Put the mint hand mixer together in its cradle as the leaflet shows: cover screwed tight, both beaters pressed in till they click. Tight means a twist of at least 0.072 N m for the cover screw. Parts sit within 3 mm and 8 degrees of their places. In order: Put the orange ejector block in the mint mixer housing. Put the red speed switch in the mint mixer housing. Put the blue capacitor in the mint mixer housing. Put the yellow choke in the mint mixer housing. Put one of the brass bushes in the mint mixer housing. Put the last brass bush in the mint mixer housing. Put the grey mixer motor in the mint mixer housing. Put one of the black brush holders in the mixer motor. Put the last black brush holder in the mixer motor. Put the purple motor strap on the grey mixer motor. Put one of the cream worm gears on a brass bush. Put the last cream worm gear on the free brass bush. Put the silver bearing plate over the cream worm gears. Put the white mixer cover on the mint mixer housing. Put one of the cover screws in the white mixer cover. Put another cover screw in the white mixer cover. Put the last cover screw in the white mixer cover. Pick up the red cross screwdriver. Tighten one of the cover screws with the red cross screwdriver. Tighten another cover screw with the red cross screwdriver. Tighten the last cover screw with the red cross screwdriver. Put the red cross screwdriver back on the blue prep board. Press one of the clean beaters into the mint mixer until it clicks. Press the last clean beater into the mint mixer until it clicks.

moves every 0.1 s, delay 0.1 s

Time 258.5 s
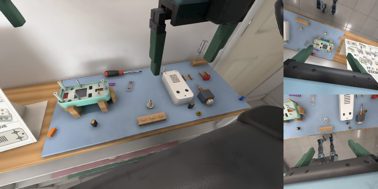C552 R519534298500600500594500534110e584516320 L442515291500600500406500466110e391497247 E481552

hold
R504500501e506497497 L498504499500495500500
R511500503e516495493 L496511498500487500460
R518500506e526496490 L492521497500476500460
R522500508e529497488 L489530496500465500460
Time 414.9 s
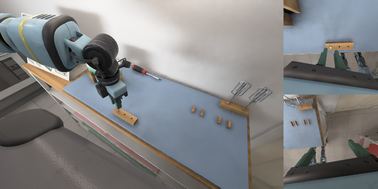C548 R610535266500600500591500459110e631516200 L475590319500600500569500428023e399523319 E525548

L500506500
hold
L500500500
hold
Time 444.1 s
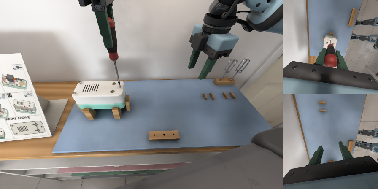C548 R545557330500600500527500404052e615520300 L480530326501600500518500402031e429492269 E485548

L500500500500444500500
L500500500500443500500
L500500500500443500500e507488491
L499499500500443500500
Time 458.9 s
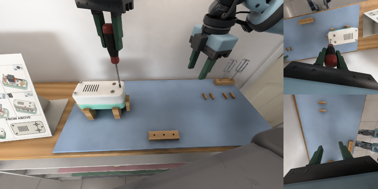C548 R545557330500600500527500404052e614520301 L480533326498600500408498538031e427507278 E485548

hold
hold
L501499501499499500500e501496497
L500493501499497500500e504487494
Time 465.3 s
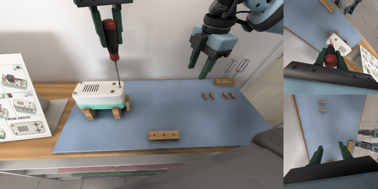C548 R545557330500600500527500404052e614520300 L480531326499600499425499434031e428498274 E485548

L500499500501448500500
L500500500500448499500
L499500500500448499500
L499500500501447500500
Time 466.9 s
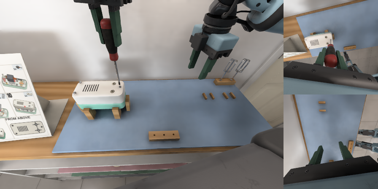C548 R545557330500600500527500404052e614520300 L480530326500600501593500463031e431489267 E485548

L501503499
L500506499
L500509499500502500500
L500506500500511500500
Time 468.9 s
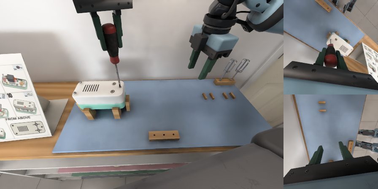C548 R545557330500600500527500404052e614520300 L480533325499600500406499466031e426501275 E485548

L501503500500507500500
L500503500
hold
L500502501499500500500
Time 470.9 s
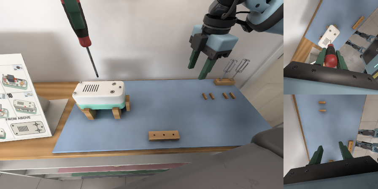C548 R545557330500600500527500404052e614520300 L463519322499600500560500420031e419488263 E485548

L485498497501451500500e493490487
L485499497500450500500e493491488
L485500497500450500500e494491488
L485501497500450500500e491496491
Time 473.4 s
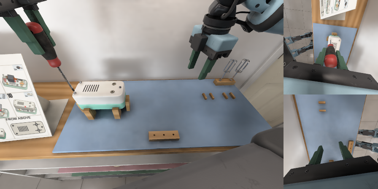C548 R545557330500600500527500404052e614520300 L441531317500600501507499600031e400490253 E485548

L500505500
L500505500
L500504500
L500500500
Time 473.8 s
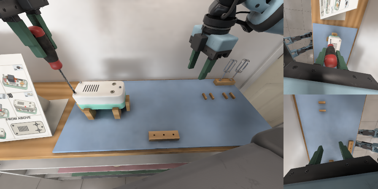C548 R545557330500600500527500404052e614521301 L441532318500600501507499600031e400491254 E485548

hold
hold
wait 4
L500501500
L500502500500502500500
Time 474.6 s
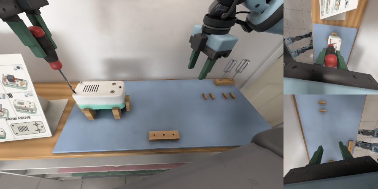C548 R545557330500600500527500404052e614520300 L441532317500600501507499600031e400491254 E485548

L500502500500513500500
L500502500500527500500
L500502500500540500500
L501502501500549500500
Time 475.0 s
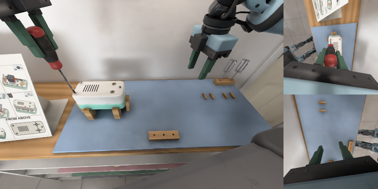C548 R545557330500600500527500404052e614521300 L441532317500600501542499591031e398493255 E485548

L501502501500553500500
L500502500500554500500e495510505
L500502500500555499500
L500502500500555500500
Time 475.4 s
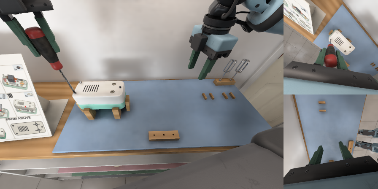C548 R545558330500600500527500404052e614521301 L441532317500600501595500533031e396498258 E485548

L501502500499554500500
L500502500499554500500e497510505
L500502500500554499500
L500502500500554499500
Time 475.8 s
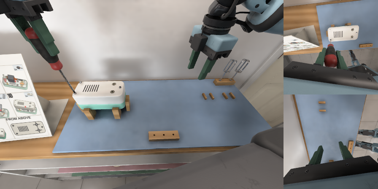C548 R545558330500600500527500404052e614521300 L441532317500600501589501455031e395502260 E485548

L501502500499554500500
L501502500499554500500e499508504
L500502500499554499500
L500502500499554499500e499507503
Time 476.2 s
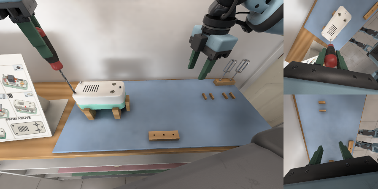C548 R545558330500600500527500404052e614521300 L441532317500600500529501404031e395506262 E485548

L500502500499553499500e500500500
L501502500500554500500
L501502500500554500500e500501501
L500502500499554500500e500500500
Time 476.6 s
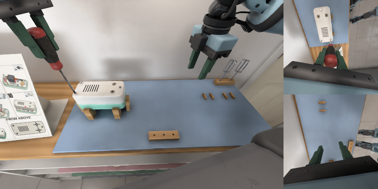C548 R545558330500600500527500404052e614521301 L441532317499600500451500413031e395506263 E485548

L500502500499554499500
L500502500499554500500e500499499
L500502500499554500500
L500502500499552500500e500502501
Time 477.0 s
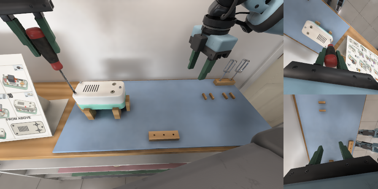C548 R545558330500600500527500404052e614521301 L441532317499600500403499475031e395506263 E485548

L500502500499545500500e500497498
L500502500499535500500
L500502500500520500500
hold
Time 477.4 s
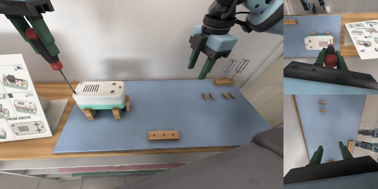C548 R545558330500600500527500404052e614521301 L441533317499600500403499526031e395506263 E485548

hold
L500497500499498500500
L500492500499492500500
L500492500500473500500e503491496
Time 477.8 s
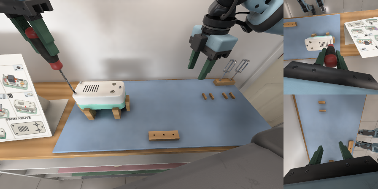C548 R545558330500600500527500404052e615521300 L441531317499600500402499522031e396506263 E485548

L500497500501454500500e502488493
L500499500500445500500
L500499500500443500500
L500500500501443500500e501489493
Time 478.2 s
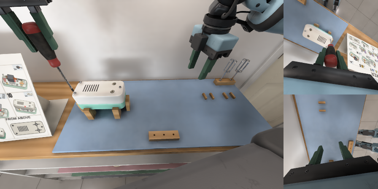C548 R545557330500600500527500404052e614520300 L441530317500600499414499448031e397501260 E485548

L500500500501444500500
L500499499500443499500
L500500500500443499500e503489493
L500500500500443500500
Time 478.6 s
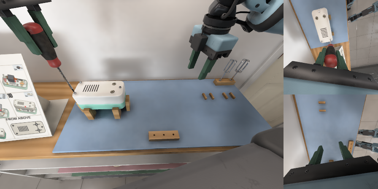C548 R545557330500600500527500404052e614520300 L441530317501600500482500402031e397496257 E485548

L500500500500443500500
L500500500500443500500e505488493
L500499500500443500500
L500499500500443500500
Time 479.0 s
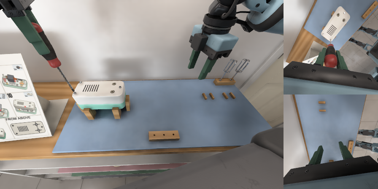C548 R545557330500600500527500404052e614520300 L441530317501600500563500422031e399491254 E485548

L500500500500443500500e508486492
L500500500500443501500
L500499500500443501500
L500500500500443500500
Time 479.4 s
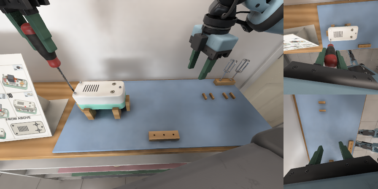C548 R545557330500600500527500404052e614520300 L442530317500600501600500497031e403486251 E485548

L499500500500443500500e511486491
L499500500500443500500e510489493
L500499500501443500500e505495497
L500499500500443500500e501499500
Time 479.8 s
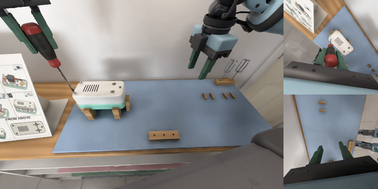C548 R545557330500600500527500404052e614520300 L441530317500600501568499573031e406482249 E485548

L500499500500447500500e500500501
L500500500500467500500
hold
L500500500500498500500
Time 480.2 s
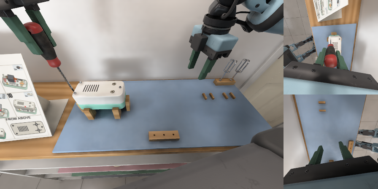C548 R545557330500600500527500404052e614520300 L441530317500600501524499597031e406482249 E485548

L500500500
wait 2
L501501500
L501502500e496505503
L500506500
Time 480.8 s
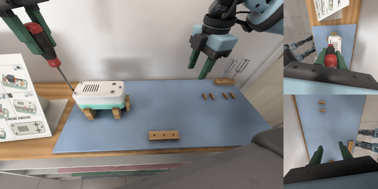C548 R545557330500600500527500404052e614521300 L442530317499600501523499597031e406483249 E485548

L499508500500504500500
L500505499500524500500
L501503500500545500500
L501503500499556500500
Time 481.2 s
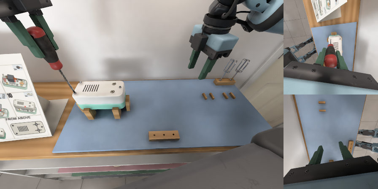C548 R545557330500600500527500404052e614520300 L442532317499600501546499589031e403486251 E485548

L500503500499558500500e490513508
L500503500499558499500
L500503500499558500500
L500503500499559500500e493513507
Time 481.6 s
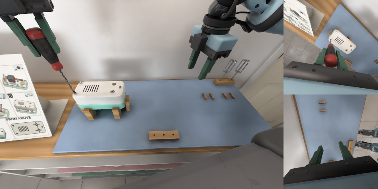C548 R545558330500600500527500404052e614521301 L442533318499600501597501524031e399492254 E485548

L500503500499559500500
L500503500499558500500
L500503500499558500500
L500503500499558499500e495512506
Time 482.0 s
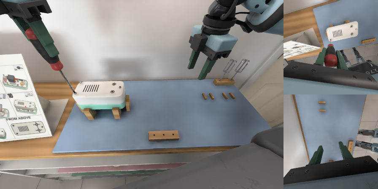C548 R545558330500600500527500404052e614521301 L442533317499600501581501441031e397497258 E485548

L500503500499558499500
L500503500499558500500
L500503500499559500500e497511506
L500503500499559500500
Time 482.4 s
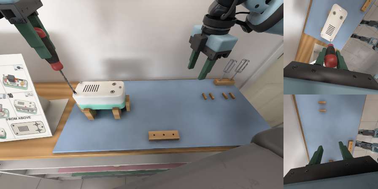C548 R545558330500600500527500404052e614521301 L442533317499600501508501400031e396501260 E485548

L500503500499558500500
L500503500499558500500
L500503500499558500500e498511505
L500503500499558500500
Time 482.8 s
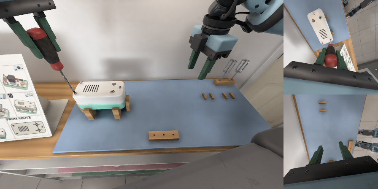C548 R545558330500600500527500404052e614521301 L442533317499600501430500429031e395506263 E485548

L500503501499558500500e499509504
L500503501499559500500
L500503501499555499500
L500503500500534499500
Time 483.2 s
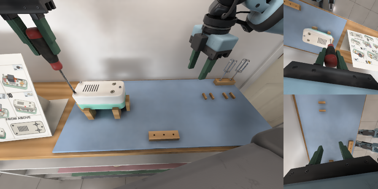C548 R545557330500600500527500404052e614520300 L441532317499600501400499507031e395509265 E485548

L500503500500512499500
hold
L501503501
L501502501
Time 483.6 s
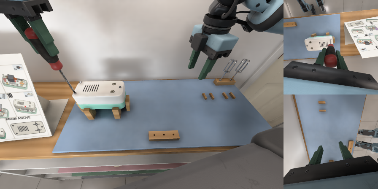C548 R545557330500600500527500404052e614520300 L441532317499600501403499526031e395510265 E485548

L501497501500499500500e502493498
L501493500500493500500e502489495
L501493500501474499500e502488495
L500497500500454499500e501491495
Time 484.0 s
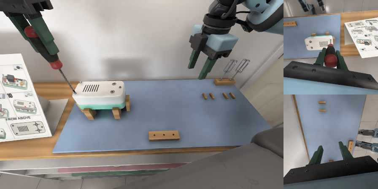C548 R545557330500600500527500404052e614520300 L442531317499600501401499517031e396507263 E485548

L499499500500445500500
L499500500500443500500
L500499500501443500500e501489494
L500499499500443500500
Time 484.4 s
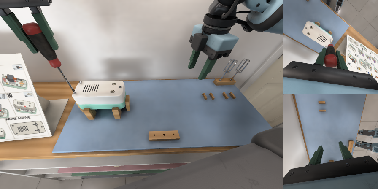C548 R545557330500600500527500404052e614520300 L441530317499600500420500440031e396503261 E485548

L500499499500443500500
L500501500500443500500e502490493
L500500500501443500500
L501499500501443500500
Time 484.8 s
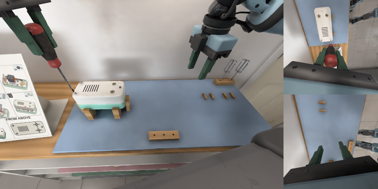C548 R545557330500600500527500404052e615520300 L441531317499600500493500400031e397498258 E485548

L500499500501443500500e503488493
L500500500500443499500
L500500500500443499500
L500501500500443500500e506488493
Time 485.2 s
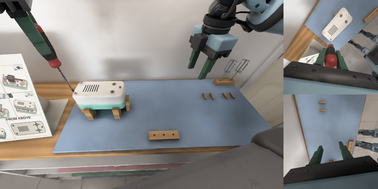C548 R545558330500600500527500404052e614521300 L442531317500600500571500429031e398494256 E485548

L500499500500443500500
L500499500500443500500
L500499500500443500500e508486492
L499500500500443501500
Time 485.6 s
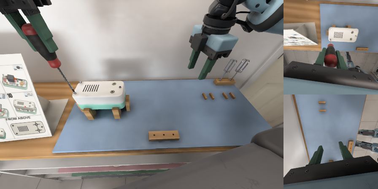C548 R545557330500600500527500404052e614520300 L442531317500600500600500507031e401488253 E485548

L500500500500443501500
L500500500501443500500
L500499500501443500500e511486491
L499500500500447500500e509490494
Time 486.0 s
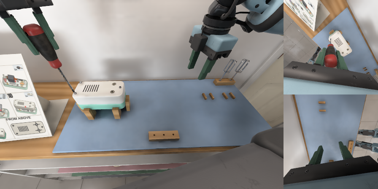C548 R545558330500600500527500404052e614521300 L442531317500600501560499580031e405483249 E485548

L500505500500467500500
L500510500500492500500e492508504
L500508500500522500500e486516509
L500504500499545500500e487517509
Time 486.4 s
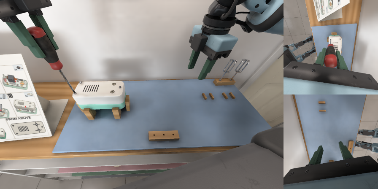C548 R545558330500600500527500404052e614521301 L442533317499600501530499596031e403485251 E485548

L500504500499556500500e489516509
L500504500499559500500e490515508
L500504500499559499500e491514508
L500504500499558499500
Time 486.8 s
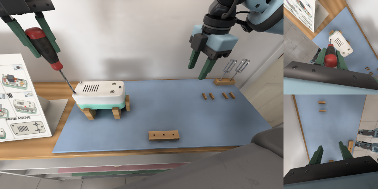C548 R545557330500600500527500404052e614520300 L442532317499600501590501544031e400491254 E485548

L500504500499558499500
L500504500499559500500
L500504500499559500500e494513507
L500504500499559500500e495511505
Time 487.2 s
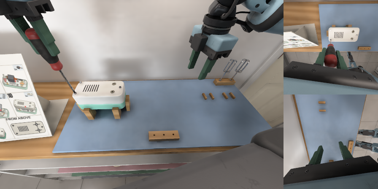C548 R545557330500600500527500404052e614520300 L442533317499600501592501460031e397496257 E485548

L500504500499558499500e495512506
L500504500499558499500e495514507
L500504500499559500500e496513507
L500504500499559500500e497513507
